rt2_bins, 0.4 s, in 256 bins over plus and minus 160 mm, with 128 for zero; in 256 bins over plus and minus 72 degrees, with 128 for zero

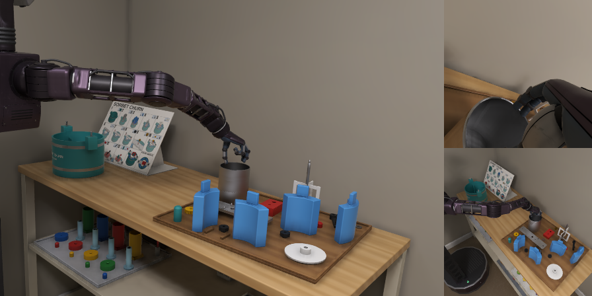R 599 -484 171, 8 -6 -99, 79 -61 10, 52, tips 13 7 105, 20 72 106, 5 71 105, -8 34 55, -18 33 50. Base. Camera -671 -1212 547, 83 51 -22, 54 -84 7

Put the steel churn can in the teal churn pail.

0 128 129 109 128 128 128 90 128 128 128 128 128 128 128 128 128 128 128 128 128 128 128 128 128 128
